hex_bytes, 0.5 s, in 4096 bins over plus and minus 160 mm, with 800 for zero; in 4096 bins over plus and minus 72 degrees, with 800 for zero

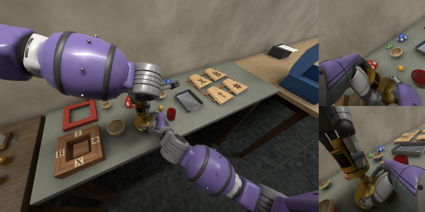R -58 459 313, -73 59 35, 43 -1 90, 47, tips 23 5 124, 19 90 125, 6 44 73, -10 41 65. L -65 362 317, 0 100 0, 47 0 -89, 66, tips 15 -6 124, 21 -86 126, 4 -86 126, -13 -86 121. Base. Head -10 49. Camera 1293, 0 75 66, 100 0 0

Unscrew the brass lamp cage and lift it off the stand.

8008008008008008008DB8008008008008008008008008008008008007F18318057FA7FFDEE5738008008008008008008008087F3800800800800800800800800
